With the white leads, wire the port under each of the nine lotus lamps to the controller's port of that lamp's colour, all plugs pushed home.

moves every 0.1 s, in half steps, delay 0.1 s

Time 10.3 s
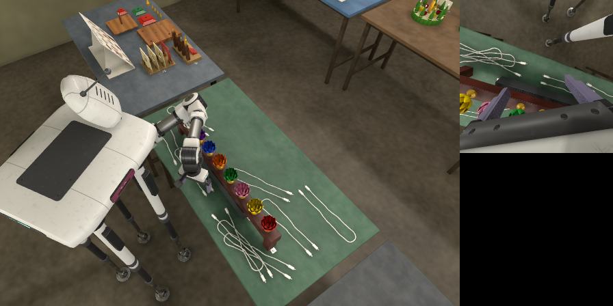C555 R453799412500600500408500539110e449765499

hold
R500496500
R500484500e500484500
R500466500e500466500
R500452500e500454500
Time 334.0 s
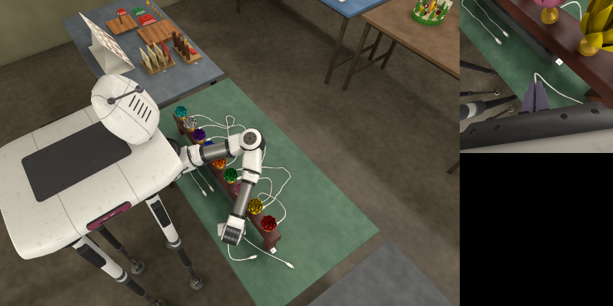C555 R490829382495586550599500511002e511747434

R503468483485466503500
R502470485485466503500
R501470487484466505500
R501470487484466505500e491508548
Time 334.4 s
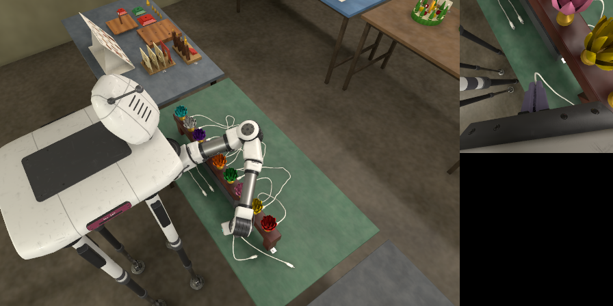C555 R490823378483591538595504532002e509746441

R501470487484466505500e496530548
R501472489484468505500e494530552
R500472491482468504500
R499472490482466504500
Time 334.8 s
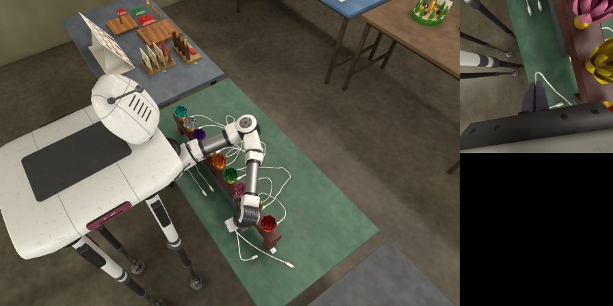C555 R490816376472594518582513556002e506750454

R499470490481466505500
R500470491481468505500
R500472491481468505500
R499472490483468506500
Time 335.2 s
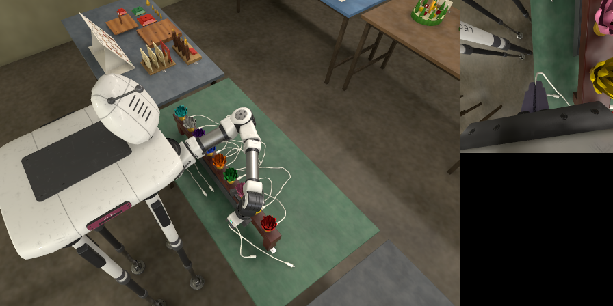C555 R490810374467595500567523570002e503751462

R500470491484468505500
R499468493482468504500e471502548
R498468495481468505500e467504550
R499466493480468507500e468510549
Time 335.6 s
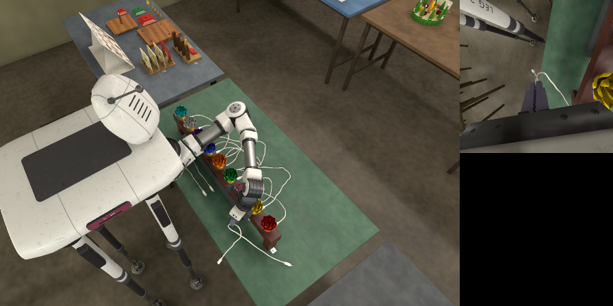C555 R490803372467591477545537581002e496752474

R500464491480468507500e469514547
R501462494480468507500e467510543
R501460494479470509500e465510542
R499452493479472509500e467512539
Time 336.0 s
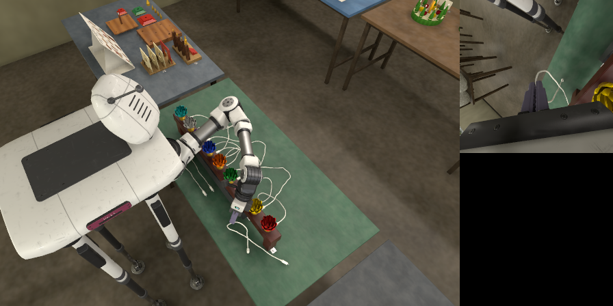C555 R491796370470586458526550583002e491754481

R502444492478472511500e469516535
R503436490476474514500e471520534
R504432493475476516500e473518528
R504430493475480516500
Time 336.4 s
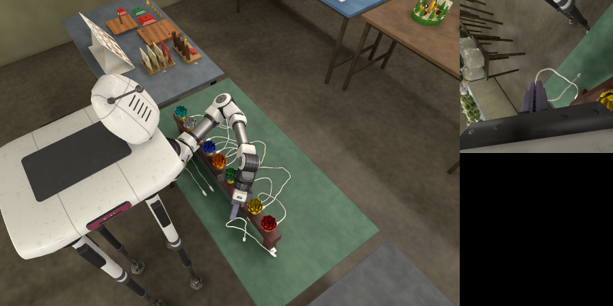C555 R491781368474573436502566575002e482757490

R504426493474482518500
R507422492475486520500
R508418493476488523500
R508412493476492526500e505516498
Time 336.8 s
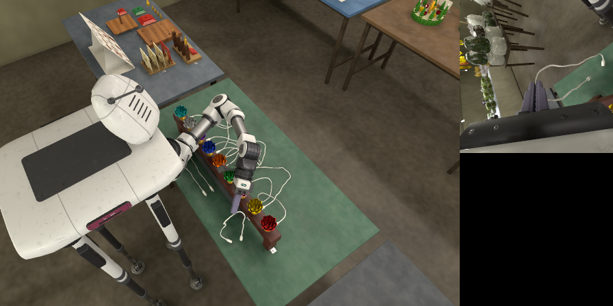C555 R492767367474558423486577562002e480761493

R507408495477494528500
R507404495478496531500
R507404495480498532500
R507400495481500533500e523500479
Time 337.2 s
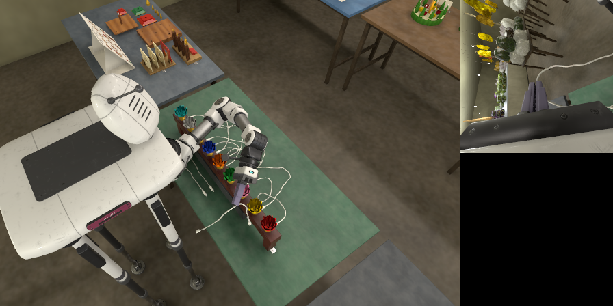C555 R494744366466535413463580547002e484765490

R510398494483502534500e523494479
R515394494485502535500e523482476
R521392496488500534500e524480474
R534396496490496534500e523474472
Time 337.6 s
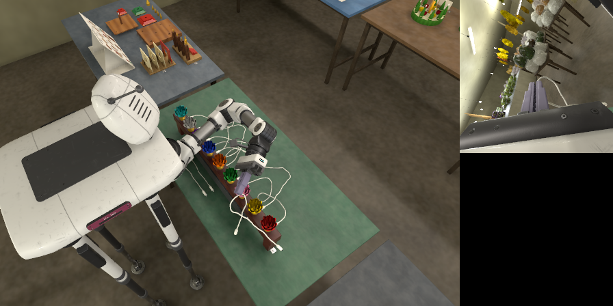C555 R498721365459516410444573538002e489761485

R549400495492494535500e517466473
R566412496494488531500
R584428497493484528500
R598448498492478526500
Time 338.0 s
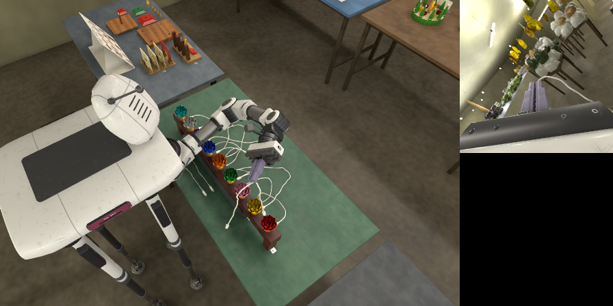C555 R509704365463504407428561532002e491755481

R608466499493474524500
R612480501493470521500e500488496
R612490501489468519500e502494497
R607496501488468516500e501500498
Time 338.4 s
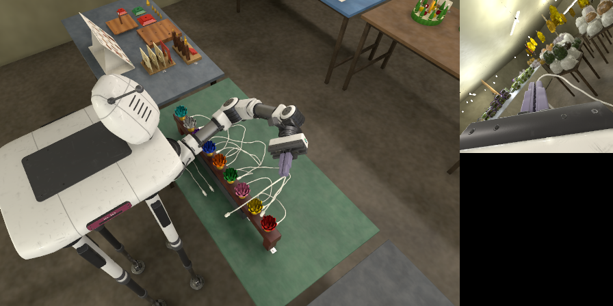C555 R535697365484492402413548510002e493751477

R605498501488466516500
R601498500487466515500
R598502500487468515500
R596512501484468516500
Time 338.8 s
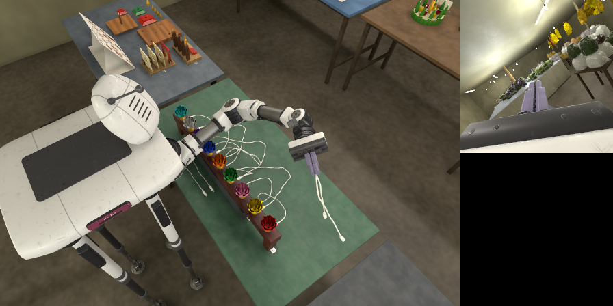C555 R558697366510482402408537484002e495752476

R593524502484468516500
R589540502484468516500
R582552500483470518500
R572568499485470519500
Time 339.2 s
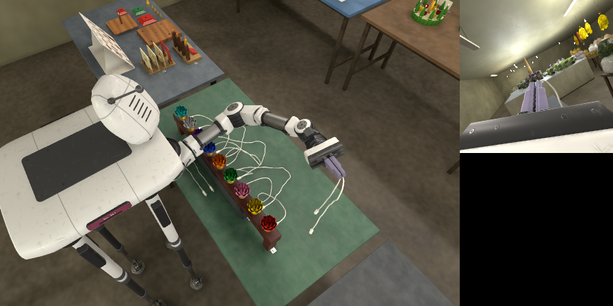C555 R575703366531474409411524462002e496756475

R562582500486470520500
R547592501487472523500
R537600503487474523500
R529598502490476522500
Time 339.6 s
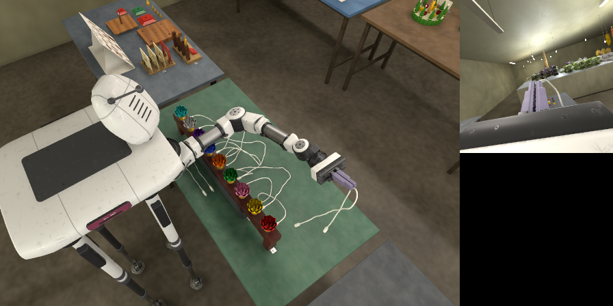C555 R587721367554471421418506442002e497764475

R522590501493478521500
R518574501495484518500e498516503
R513560501497488514500e503522499
R511544501499490511500e503516499
